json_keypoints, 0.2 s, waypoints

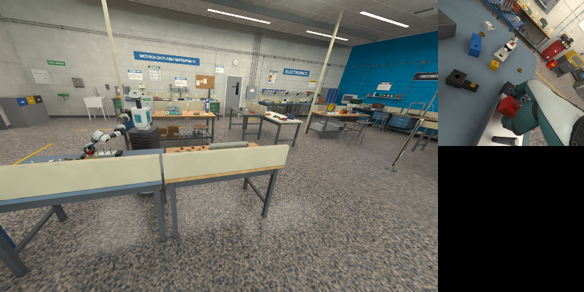R 656 -225 58, -2 -2 -100, 35 -94 1, 34, tips 16 23 124, 24 72 126, 6 72 125, -10 42 56, -22 42 51. Base. Camera 1982 1143 819, -92 -2 -40, -4 100 6
{"arm": {"points": [658.9, -222.9, 177.9, 646.9, -199.9, 57.7, 665.8, -250.0, 58.2], "thumb": [16.0, 23.3, 124.2], "index": [24.0, 72.1, 126.0], "middle": [6.2, 71.5, 125.1], "ring": [-10.0, 42.5, 56.1], "little": [-21.7, 41.6, 50.6]}, "base": [0.0, 0.0, 0.000]}

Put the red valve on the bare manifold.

{"arm": {"points": [658.8, -222.8, 178.2, 645.7, -197.0, 58.0, 666.7, -252.5, 58.5], "thumb": [15.0, 20.3, 124.2], "index": [24.0, 74.7, 125.0], "middle": [6.2, 75.0, 125.0], "ring": [-10.0, 41.5, 60.1], "little": [-21.7, 40.6, 53.6]}, "base": [0.1, -0.1, 0.000]}
